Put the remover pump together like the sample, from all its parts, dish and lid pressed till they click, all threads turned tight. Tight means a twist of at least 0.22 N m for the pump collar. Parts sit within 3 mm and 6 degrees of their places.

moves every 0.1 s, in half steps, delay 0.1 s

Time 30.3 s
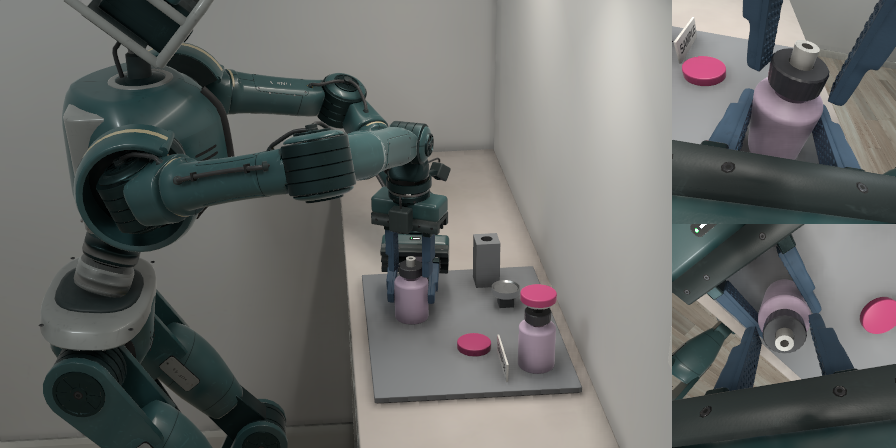C525 R521702644500600500594500466047e488629579 L519713640486526404401499514053e494668753

R500500500500384500500
R500500500500382500500
R500500500500388500500
R500500500500414500500
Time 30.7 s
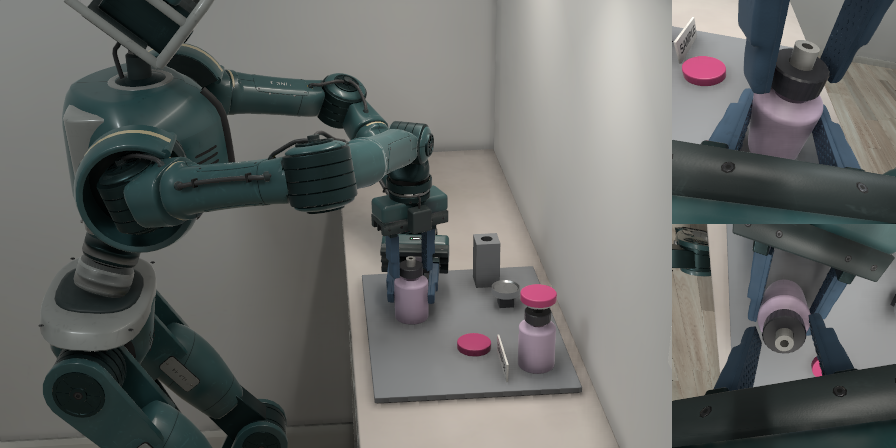C525 R521702644500600500589500546047e489632578 L519713640486526404401499514053e494668753

R500500500500442500460e500500500
R500502500500470500460
R500500500500488500460
R500500500500498500490
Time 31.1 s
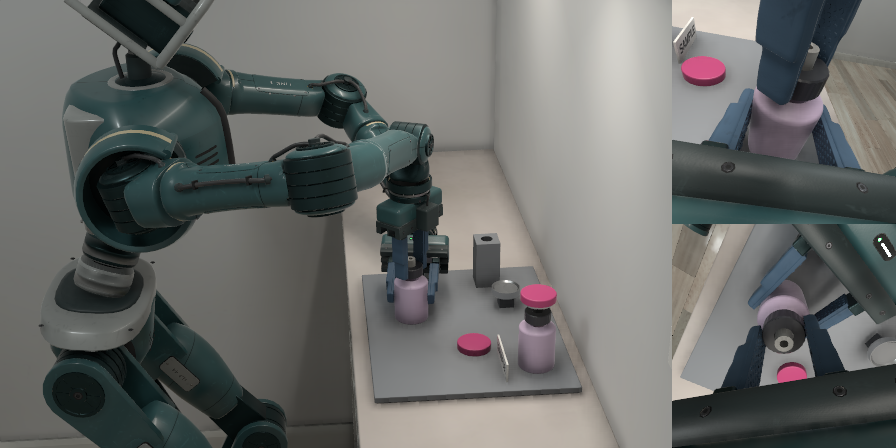C525 R521702644500600500566500575037e489633577 L519713640486526404401499514053e494668753

R500500500500500500490
R500500500500500500490
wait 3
R498500500500522500500
R498500500500550500500
R500500500500576500500
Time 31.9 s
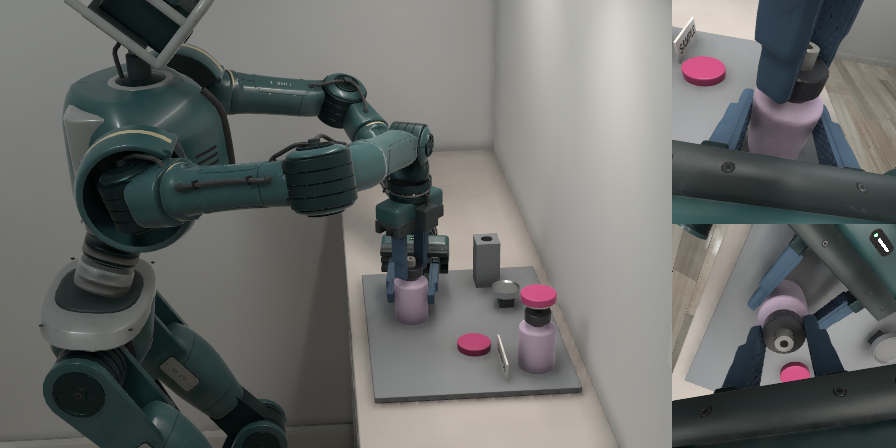C525 R521702644500600500573500569037e489633577 L519713640486526405401499514053e494668753

R500500500500594500500
R500500500500602500500e499486504
R500500500500604500500
R500500500500604500500
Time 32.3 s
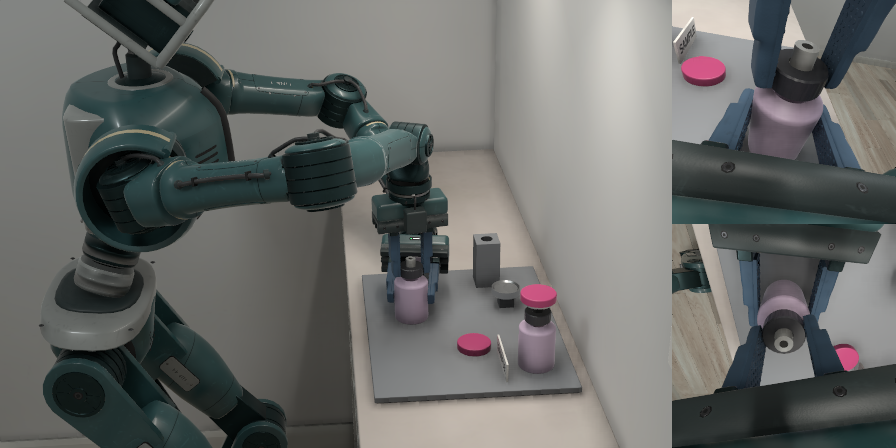C525 R521702644500600500600500509037e489631578 L519713640486526405401499514053e494668753

R500500500500606500500e497484505
R500500500500606500500
R500500500500604500500
R500500500500604500500
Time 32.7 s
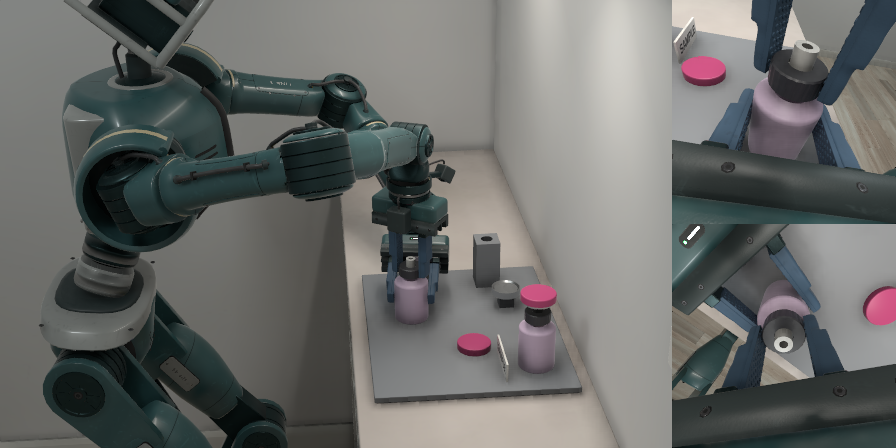C525 R521702644500600500579500439037e488628579 L519713640486526405401499514053e494668753

R500500498500606500500e495480505
R500500498500606500500
R500500500500606500500
R500502500500604500500
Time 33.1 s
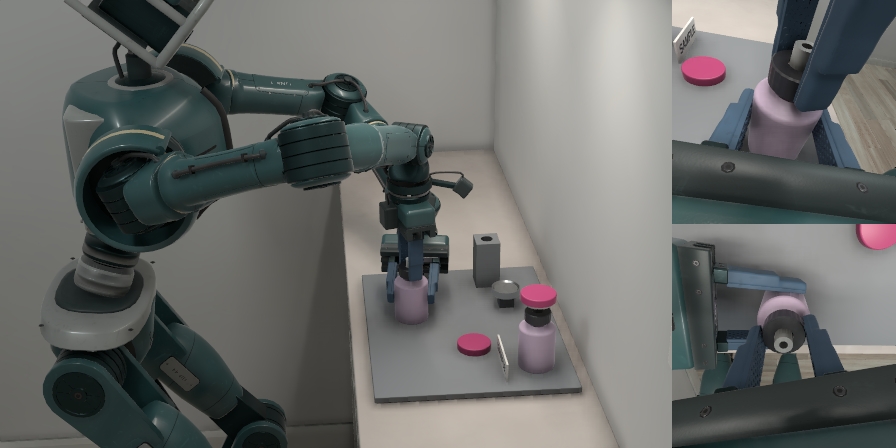C525 R521702644500600500516500401037e488625580 L519713640486527405401499514053e494667753

R500500500500604500500e496480509
R500500498500606500500
R500500498500604500500
R500500498500594500500
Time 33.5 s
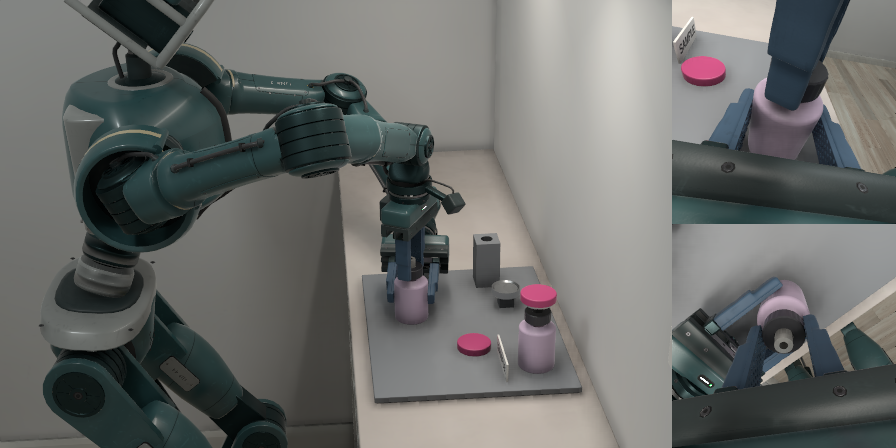C525 R521702644500600500444500417037e487621582 L519713640486527405401499514053e494667753

R500500500500582500500
R500500498500566500500e496482511
R500500498500550500500
R500500498500534500500
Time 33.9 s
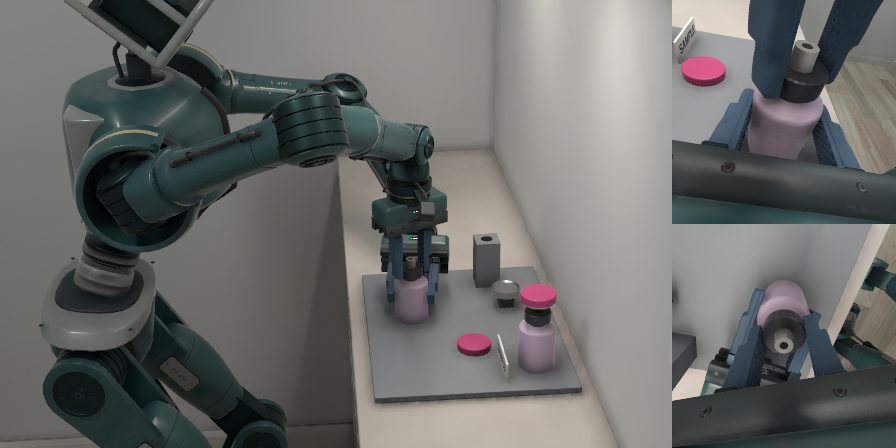C525 R521702644500600500409500458037e486618584 L519713640486527405401499514053e494667753

R500500498500524500500
hold
hold
R500500498498502500500
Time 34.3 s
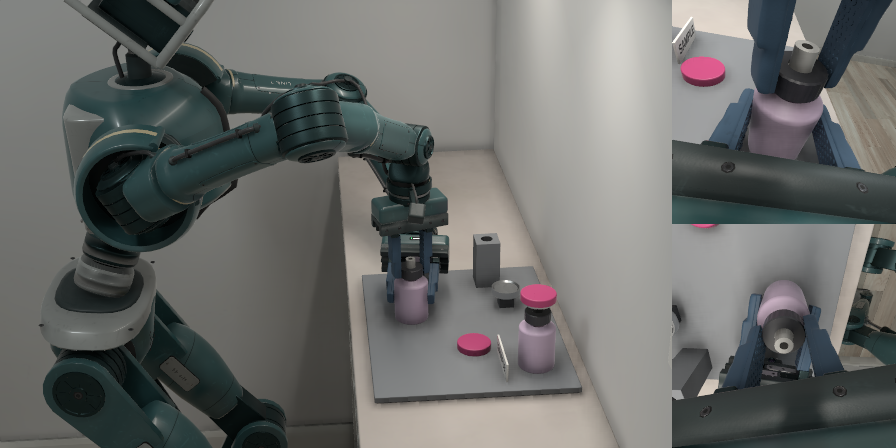C525 R521702644500600501404500471037e486617585 L519713640486527405401499515053e494667753

hold
hold
R500500498500508500500
R500500498500516500500
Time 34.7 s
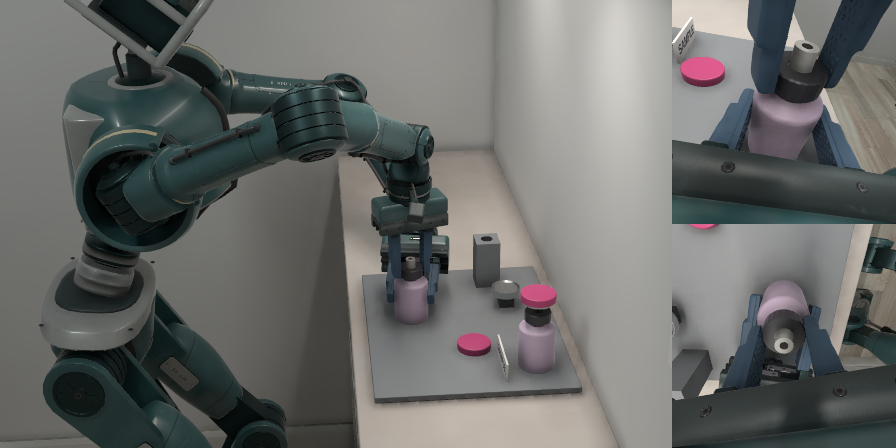C525 R521702644500600500404500472037e486617585 L519713640486526405401499515053e494667753

R500500498500514500500
hold
hold
R500500500500502500517
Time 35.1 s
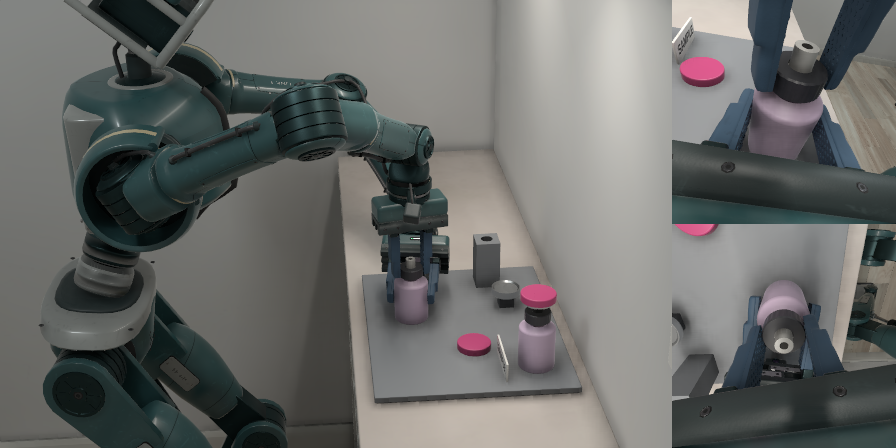C525 R521702644500600500402500479037e486616585 L519713640485527405401499515053e494667753

hold
hold
R500500500
hold
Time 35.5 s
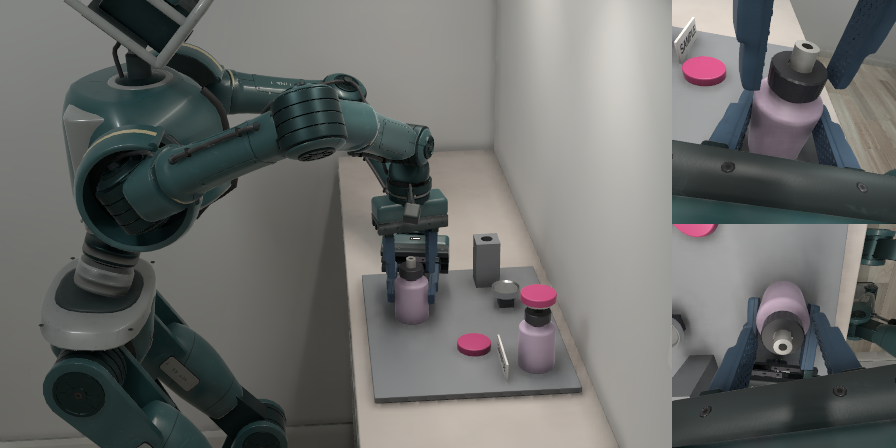C525 R521702644500600500402500480054e486616585 L519713640486526404401499514053e494668753

hold
R500480500
R504458501500500500508
R524442505
R547444508
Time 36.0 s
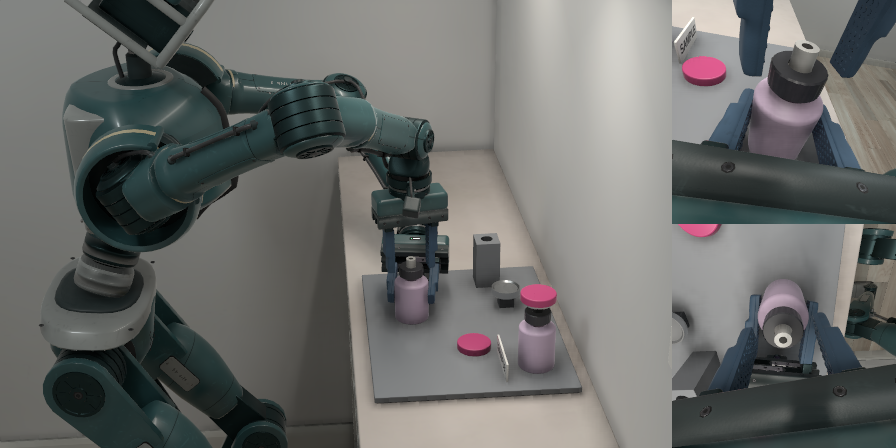C525 R521698644500600501402500480055e485615585 L519713640486526404401499514053e494668753

R575478515498502500500
R595516519
R603544519500502498500
R603550519500502498500
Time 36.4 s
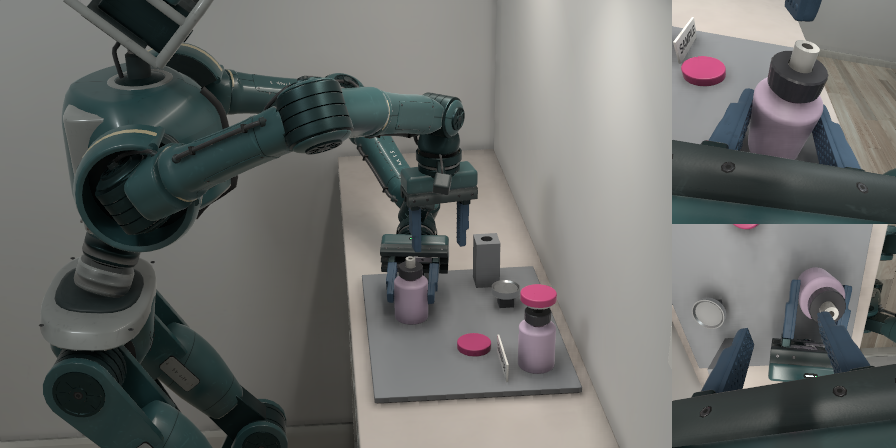C525 R535693647499600500402499481062e489617591 L519713640486526404401499514053e494668753

R597554519500502498500
R587554519500502498500
R562548512
R537538508
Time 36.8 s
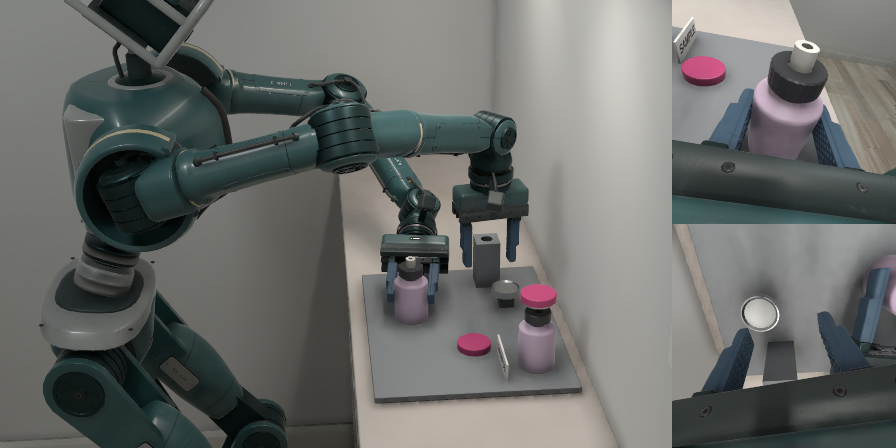C525 R554703651499600500402499482062e497631605 L519713640486526404401499514053e494668753

R517522502
hold
R502502500
hold
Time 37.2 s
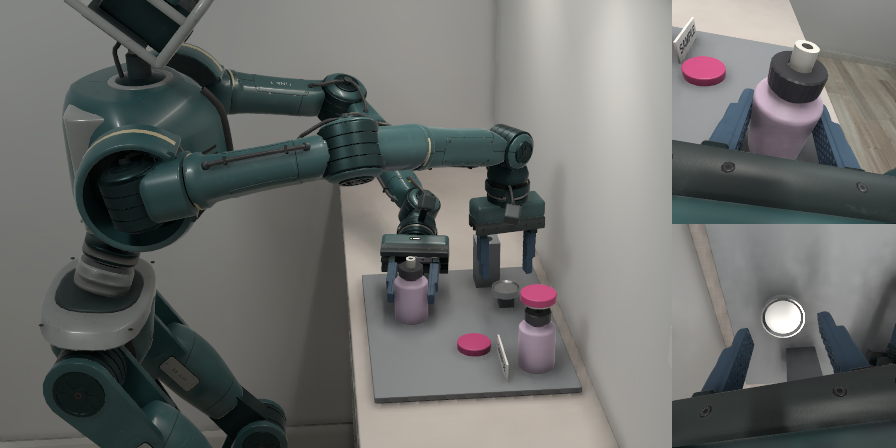C525 R559708651500600500402500483062e499637610 L519713640486526404401499514053e494668753

R500502500
R500512500
R502522500
R502528500
